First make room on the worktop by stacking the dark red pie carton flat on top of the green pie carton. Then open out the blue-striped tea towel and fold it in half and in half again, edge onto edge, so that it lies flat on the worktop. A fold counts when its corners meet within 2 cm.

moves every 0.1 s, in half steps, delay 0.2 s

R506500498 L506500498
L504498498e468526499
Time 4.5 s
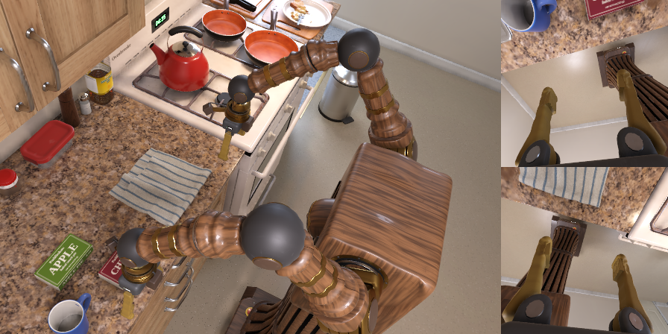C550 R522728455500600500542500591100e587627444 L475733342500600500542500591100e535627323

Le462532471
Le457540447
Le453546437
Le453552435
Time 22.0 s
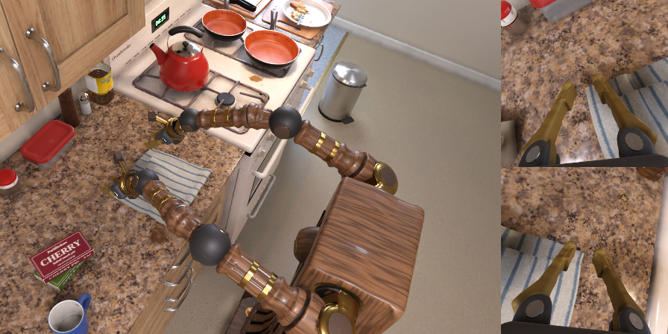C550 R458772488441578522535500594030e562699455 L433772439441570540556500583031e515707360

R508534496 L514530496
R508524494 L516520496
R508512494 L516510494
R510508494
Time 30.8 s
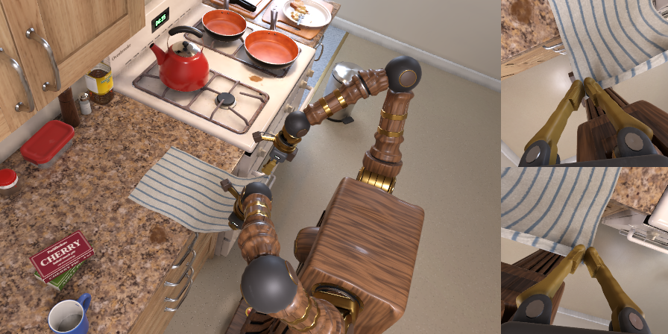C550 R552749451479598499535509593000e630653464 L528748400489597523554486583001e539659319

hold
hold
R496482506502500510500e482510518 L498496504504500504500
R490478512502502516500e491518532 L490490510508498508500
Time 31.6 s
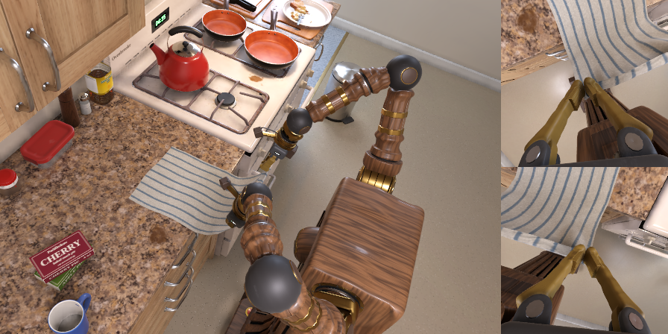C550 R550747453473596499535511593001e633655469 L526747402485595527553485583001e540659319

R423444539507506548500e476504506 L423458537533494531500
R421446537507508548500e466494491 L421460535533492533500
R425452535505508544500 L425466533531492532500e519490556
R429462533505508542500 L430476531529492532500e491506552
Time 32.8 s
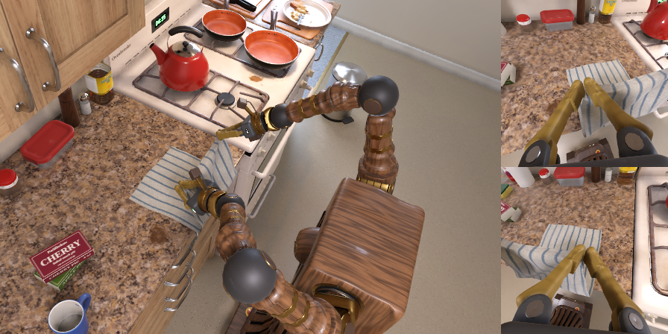C550 R510738473419558509533533589000e607651437 L486739422439550561553469579001e531665325

R421590535486498498500 L419586535508504490500
R426594531484494490500e416600619 L425590533502508480500e443604541
R432596527484490482500e434606627 L428594531496510474500
R440590529486488478500e440610609 L434592525490514470500
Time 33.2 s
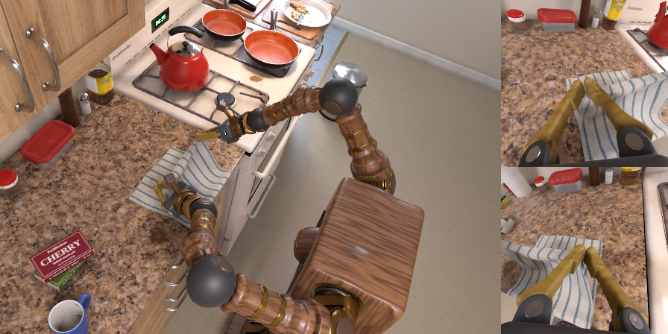C550 R496749480416554506531539587000e588662445 L472751429439546564552462576001e516683328

R447580535488490478500 L444584523487516468500
R455570535492492480500 L450570519490514472500
R460560529492494482500 L454552517492512476500
R464550521494494484500 L458540513494508482500
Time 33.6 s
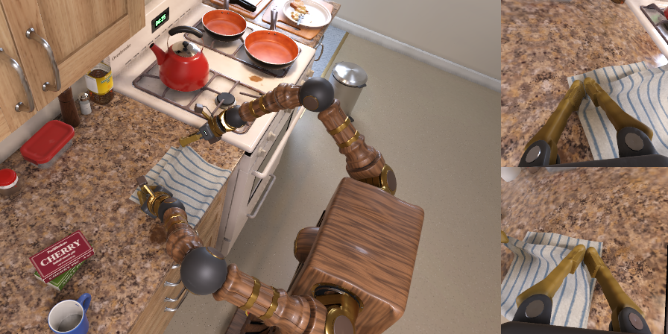C550 R482766486424565494530544585000e579676462 L458769435455561566551457575001e512692338

R470538514494494486500 L468528513494508486500
R478526510496496490500 L480522508496506490500
R490514506498498494500 L490514502496504494500
R498504502 L498508496498500496500
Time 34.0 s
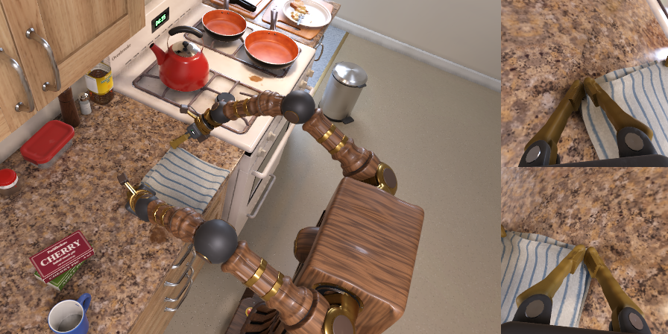C550 R475775490431572487531544584000e569689461 L450776438467568565550454573001e518694356

hold
hold
R506498500
hold
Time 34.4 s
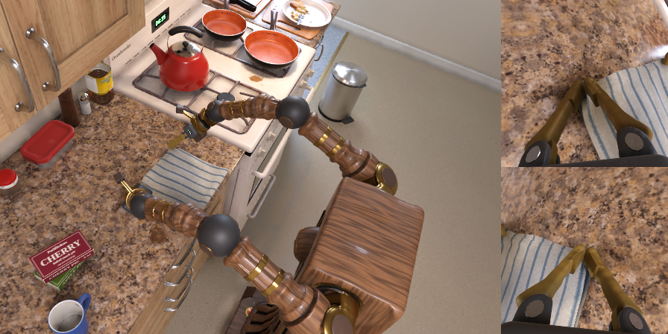C550 R473776490433573486531544584000e566693460 L449778439469570565550454573001e519697361

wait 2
R508502500
R508506500
R508508500
hold
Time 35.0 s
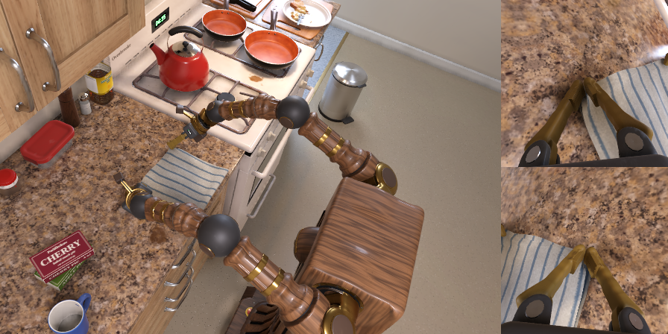C550 R473777490433573487531544584000e566693460 L449778439469570565550454573001e519697361

hold
hold
R508498500500500502510 L504498492502500500510
R508498500500500500507 L504498492502500500507
L504500492
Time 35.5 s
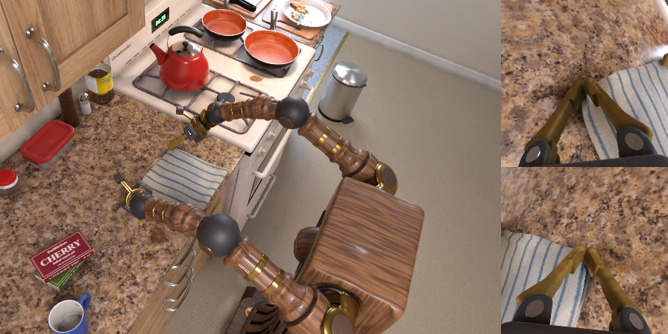C550 R473778491433573487531544584000e566694461 L449778439469570565550454573001e519697361

L504500492500498500500
R508496498500500502510 L504498492500498500509
R512488500 L508488488
R518476502500502502512 L512478482500498502506
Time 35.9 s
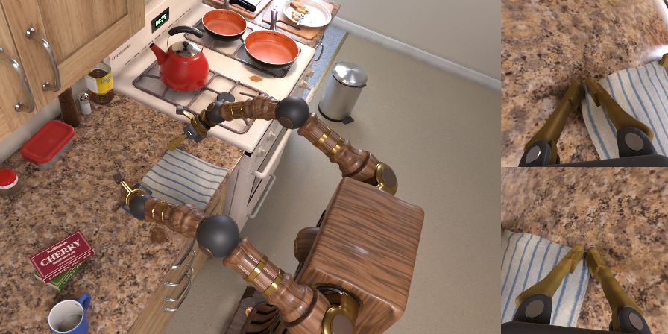C550 R473778491433573486531544584005e566694461 L449778439469569565550454573006e519698361

R524460500504502502500 L518464470500498504500e498494492
R526452494508502506516 L523456464498496508503e500480484
R514454478518502512500e506484492 L529460462496494514500e506472482
R499466466526502516517 L535470465492492520505e508476488
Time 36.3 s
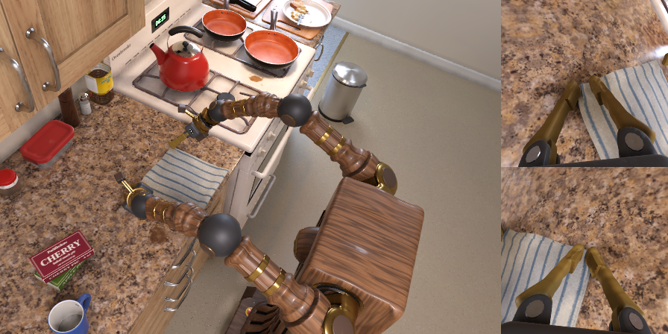C550 R475776491432573487531544584005e568690460 L449776438469570565550454574018e520694359

R491480460528502516500 L536484473490492522500
R489488458526502514500e486510484 L532492477490490522500
R491494456524502514500e476518472 L530496482492492520500
R497500464518500510500e480524494 L524496486494494514500
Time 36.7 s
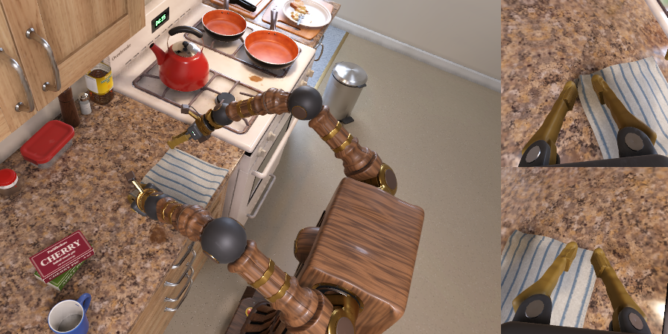C550 R475769487428569495529536589025e573682460 L454769433460568562552461576026e521684351

R504504474e495532532
Re507536568
R510504490500500500500e509540576
R508502488e509540572
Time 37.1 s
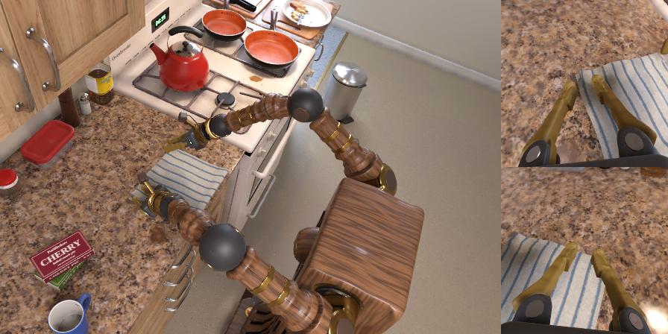C550 R472767481423564505527526593025e572681456 L458767430450565557552470580026e521683347

R508500486e505542564
R506500490e501544556
R502500488502500502505e491540536 L506504494500498502504
R492498472514500508500e463528467 L518498488496496510500
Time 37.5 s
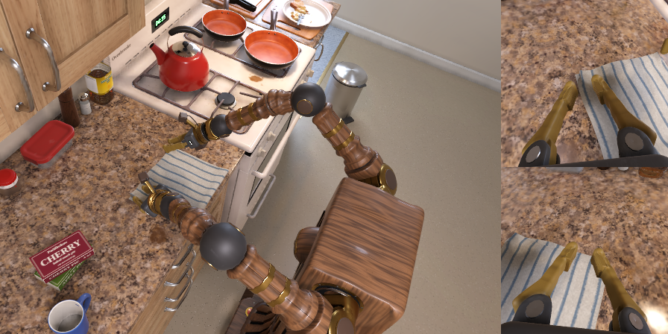C550 R472767481423564506528525593025e575681463 L458767431450565557552471580026e521682347

R483492454524502514500e440522401 L530494484492492518500
R483488458524502514500e447524413 L528492486492494518500
Re470530476 L518496490496496510500
Re489532532
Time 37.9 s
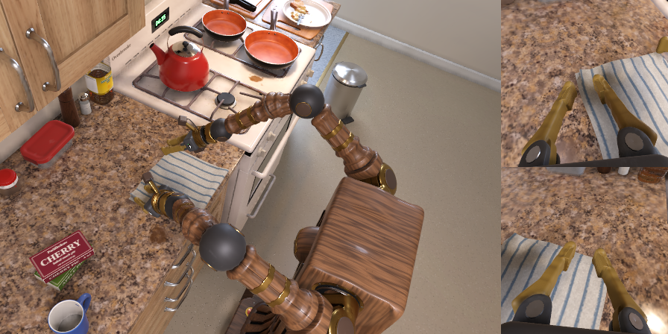C550 R471767479421560510528520594030e572681456 L460767430445564554552475582030e521682346

Re495534552
hold
Re495536550
hold
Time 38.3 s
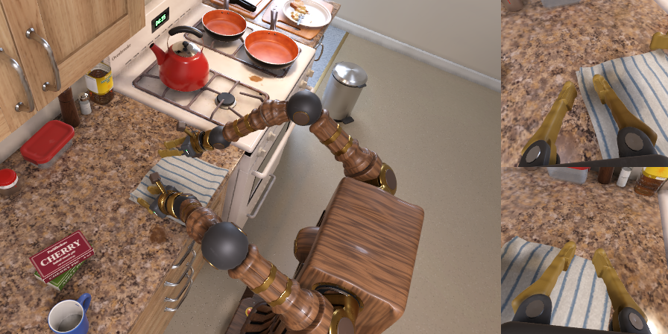C550 R469766476419557515528515595030e571681453 L462766429442562552552479583030e521681346

Re495540550 L502500496
Re495540544
R504496500e493542544
Re491542538
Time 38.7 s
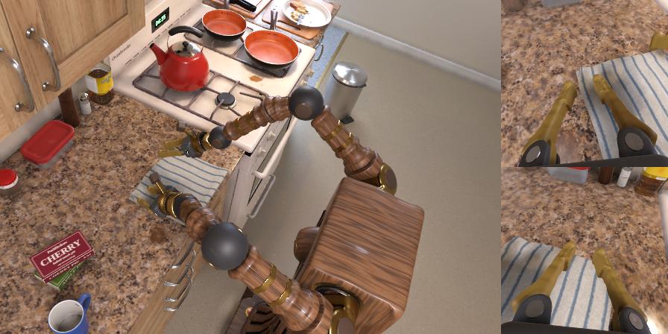C550 R469766476419557515528515595030e573682459 L462766429442562553552478583030e521681346

Re491542536
R504500500e491544534
Re491546534
Re493548534
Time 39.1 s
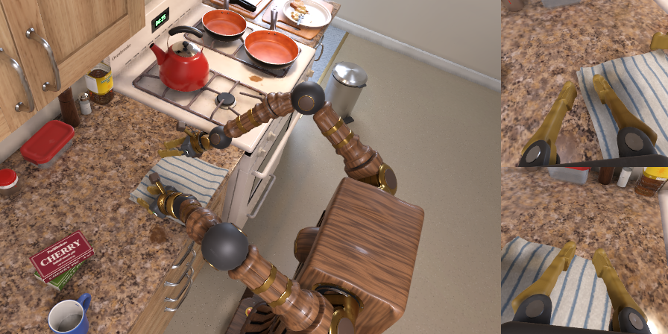C550 R469766476419557515528515595030e575684467 L462766429442562553552478583030e521681346

R506500500e495550536
R506502500e495554536
Re495560538 L504500496
Re495566538
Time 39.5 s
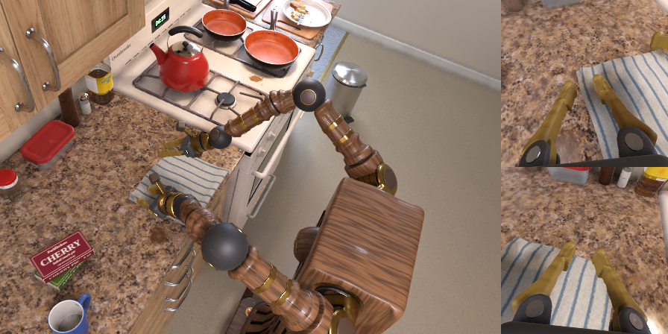C550 R469765476419557515528515595030e578688475 L462766429442562553552478583030e521681346

R506502498e497572538
Re499578538
R506500496500500498503e495582532 L506500496500500500503
R494500474506500498500e472564500 L522500488494498500500
